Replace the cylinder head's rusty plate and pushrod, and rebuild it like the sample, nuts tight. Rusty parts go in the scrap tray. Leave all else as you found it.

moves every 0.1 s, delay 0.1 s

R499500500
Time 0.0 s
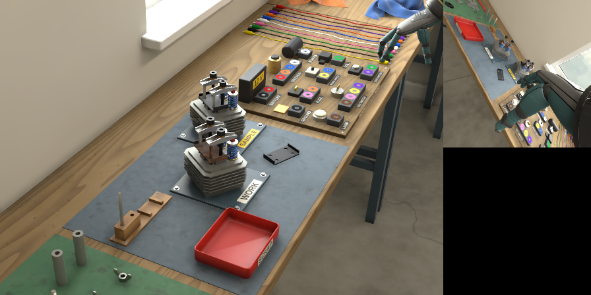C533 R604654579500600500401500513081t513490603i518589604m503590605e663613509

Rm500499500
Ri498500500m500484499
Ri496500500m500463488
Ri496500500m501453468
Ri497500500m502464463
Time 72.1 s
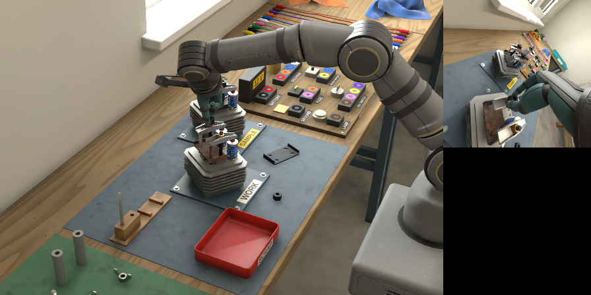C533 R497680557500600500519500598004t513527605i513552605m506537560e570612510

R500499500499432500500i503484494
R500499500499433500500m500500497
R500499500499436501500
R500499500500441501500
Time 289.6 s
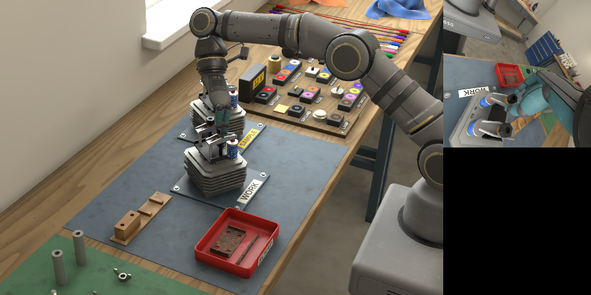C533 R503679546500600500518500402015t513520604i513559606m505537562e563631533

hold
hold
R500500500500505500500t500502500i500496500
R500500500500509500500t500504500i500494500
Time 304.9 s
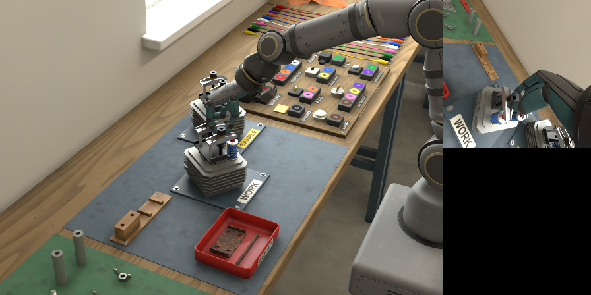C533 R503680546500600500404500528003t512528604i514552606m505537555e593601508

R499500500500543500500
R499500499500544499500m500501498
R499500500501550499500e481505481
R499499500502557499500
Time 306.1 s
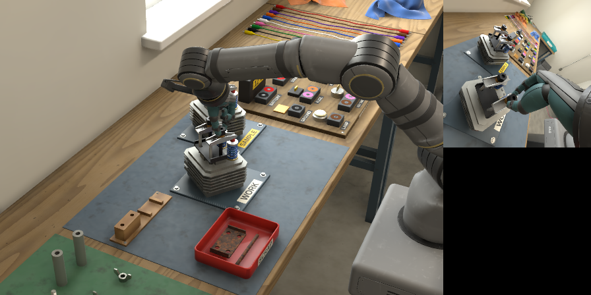C533 R503680545499600500570501571004t512527605i514551606m505538552e559621497

R500499500500526499500
hold
hold
hold
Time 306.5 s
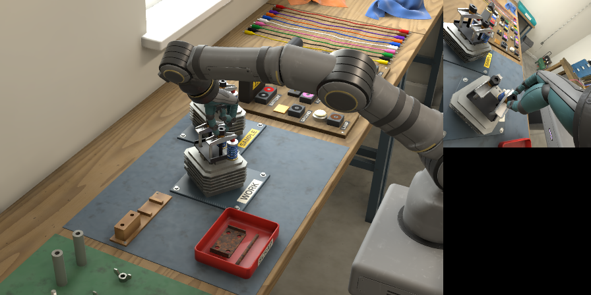C533 R503680545499600500584500554004t512528605i514551606m505538552e555627500

R500499501500495499500t504513496i501487496
R500499501500487500500t501505499i500496499
R500499501500469500500t500499500i500501500
R500499501500451500500t500499500i501501500
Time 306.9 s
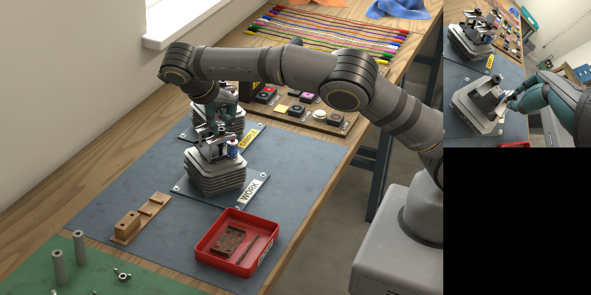C533 R503680546500600500576500565006t513527605i513553606m505538552e557624498

R500499501500439500500t500498500i501501500
R501500500500434500500t499498500i500502500
R501500500500433500500t499495499i500505499m500500502
R501500500500433500500t499494499i499505499m500499505
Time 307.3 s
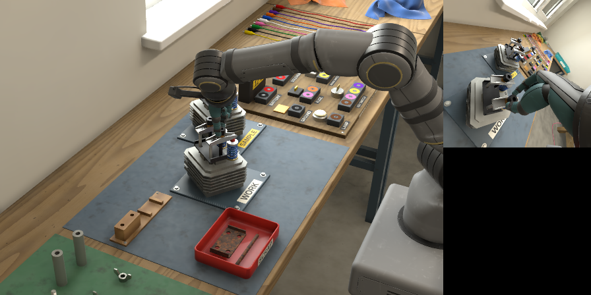C533 R503680546500600500511500599011t513523605i514556606m505538553e573609495

R500500500500433500500t500496500i499503500m500498506
R500500500500434500500t500499500i499501500m500499506
R500500500500440501500m500500505
R500499501499448501500m500500502
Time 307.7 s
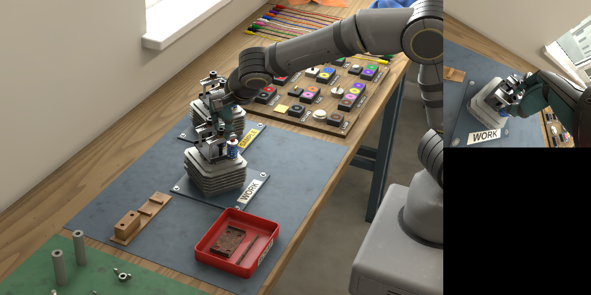C533 R503680545501600500437501577015t512520604i513559605m505536560e589602501

R500499502499454501500m500500502e514497519
R500499502500456500500
R500499502500457500500e504501523
R499499501500456500500
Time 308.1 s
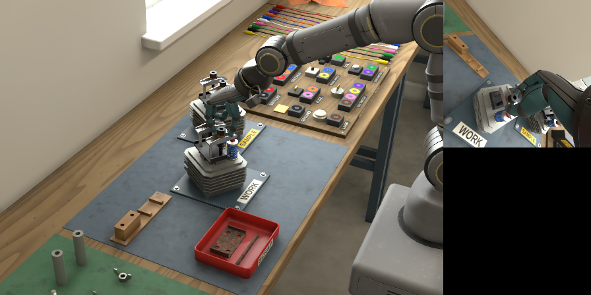C533 R503680545501600500406501534015t512520604i513559605m505536562e592601507

R499499501499449501500
R498499501499441501500
R498499501499435501500e479519543
R499500501499432501500
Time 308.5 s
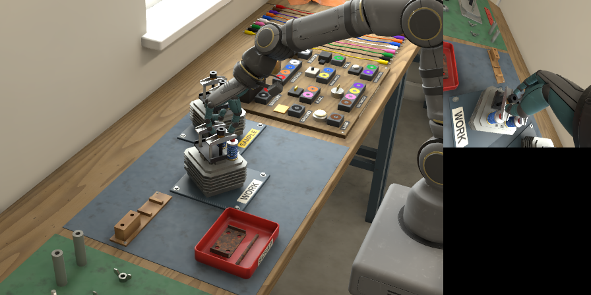C533 R503680545501600501405501469015t512520604i513559605m505536562e589605518

R500500501499432501500
R501500501499432500500
R500500501500433500500
R500501501500435500500
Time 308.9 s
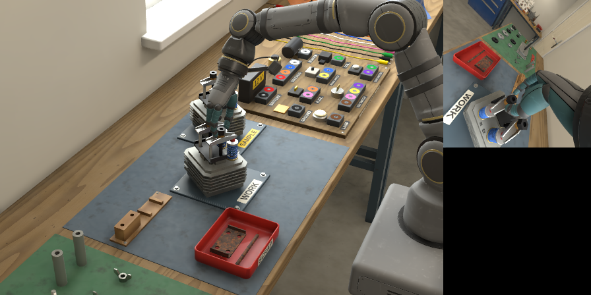C533 R503679546500600500458500409015t512520604i513559605m505536562e578617533

R500501500500443500500
R501500500500455499500
R501499500500473499500
R501499501500487499500
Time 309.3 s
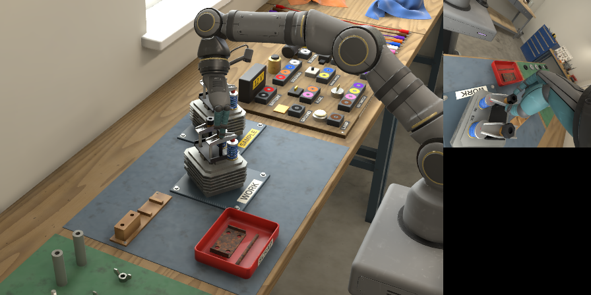C533 R503680545500600500515500401015t512520604i513559605m505536562e565631536

hold
hold
hold
R500500500500498500500t500505500i500495500
R500500500500496500500
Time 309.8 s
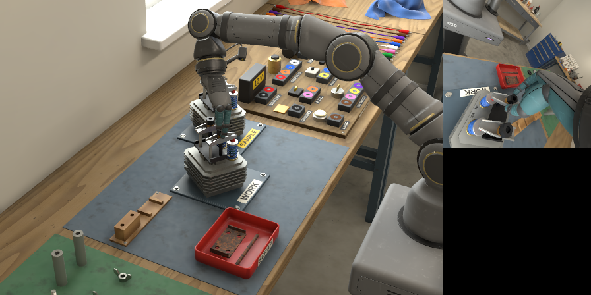C533 R503680546500600500519500402013t512521604i513558605m505536562e564632536

R500500500500497500500t500505500i500495500
R500499500500502500500t500504500i500495500
R501499500500512500500t500504500i500495500
R501499500500523500500t500499500i500495500
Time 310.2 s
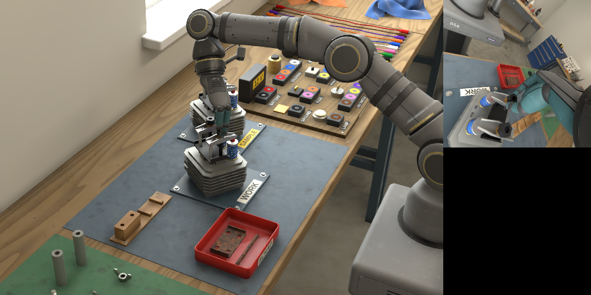C533 R503680545500600500517500402006t512526605i513553606m505536562e564632536

R501499500500539501500t501505498i501494498
R500499501500553501500t502512496i502489496m500500498
R500499501500562500500t503518494i503485494m500500497
R500499501500565500500t502516495
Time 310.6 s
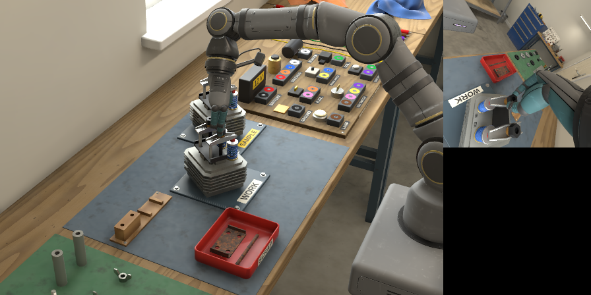C533 R503680545500600500463500407005t512526604i513551605m505536560e576618534

R501499501500566500500t502516495i502485494m500500497
R501499500500566500500m500500497
R501499500500566500500t503516495
R501499501500565500500
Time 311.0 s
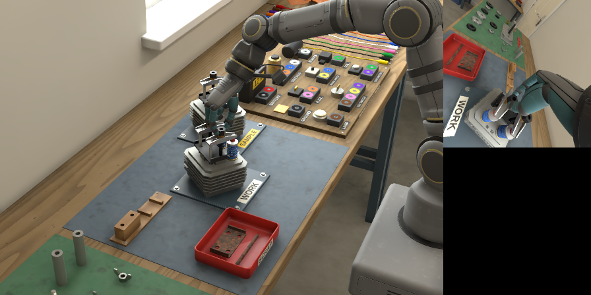C533 R503680545501600500408500461004t511527604i513551605m505536557e588606521

R501500501500559500500m500500497
R501500500501552500500e510490466
R500500500501547500500
R500499499501545500500e499497474
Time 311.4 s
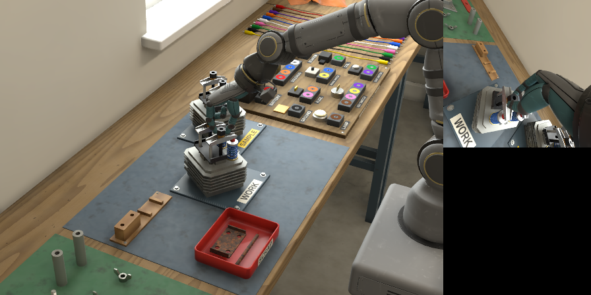C533 R503680546501600500404501527004t512528604i513552605m506536554e593601509

R500500500500544500500m500501499
R500500500500545500500e489502477
R500500500501550499500
R499499500502557499500
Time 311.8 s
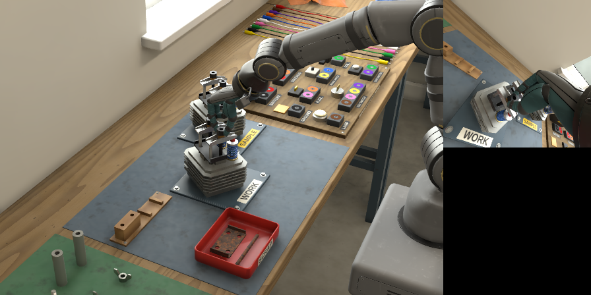C533 R503680545500600498432501573004t512528604i513552605m506537553e590602501

R499499501502562499500
R499499501502565499500
R500499501501566499500
R499499501501566499500
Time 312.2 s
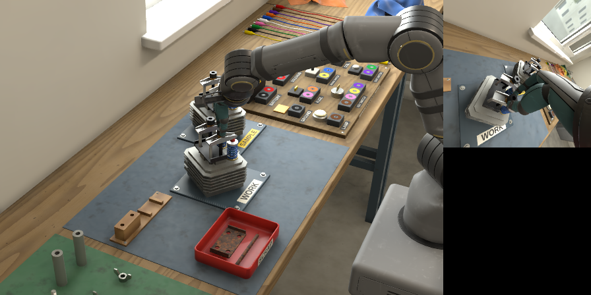C533 R503680546500600499501501600004t512527604i513552605m506537553e576608495

R500499501501566499500
R500499500501564499500
R500500500500555499500
R500500500500543499500
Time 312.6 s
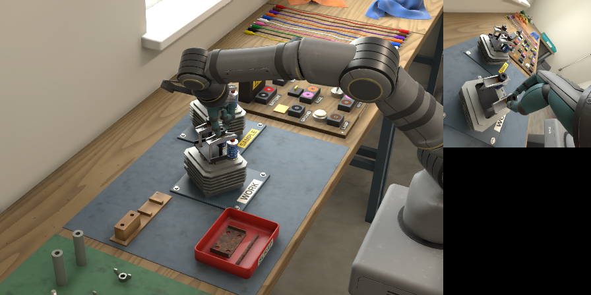C533 R503680546499600500570500571004t512527604i513551605m506537553e559622496

R500499500500526499500
hold
hold
hold
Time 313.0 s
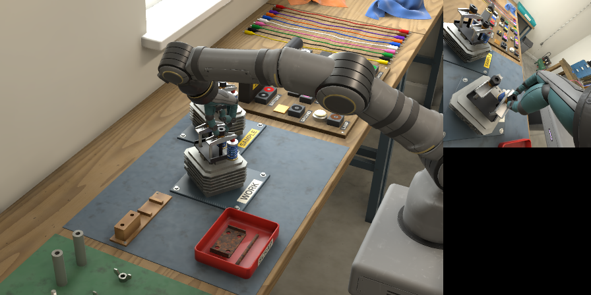C533 R503680545500600500584500554004t512527604i513551605m506537553e554627499

R500499501499495500500t503512496i502488496
R500499501499488500500t501504499i501496499
R500499501500469500500t500499500i500501500
R500499501500451501500t500499500i500501500
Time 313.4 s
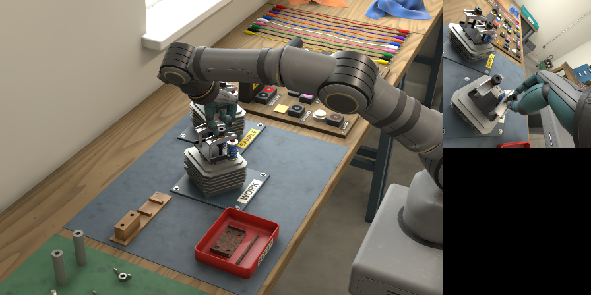C533 R503680546500600500576500565006t513526604i513553605m506537553e557624497

R501499500500438501500t500498500i500502500
R501499500500434500500t500498500i500502500
R501500500500433500500t499495500i500504500m500500501
R500500501500433500500t499495500i500504500m500499504
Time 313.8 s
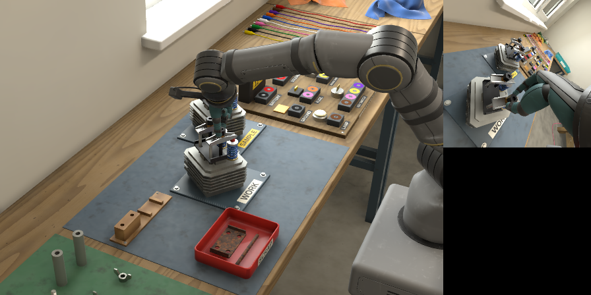C533 R503680546500600500510500599011t513523605i513556606m506537553e573610494

R500500500500433501500t500497500i500503500m500500505
R500500500500435501500m500500505
R500500500500441501500m500500505
R500500501500448500500m500500502
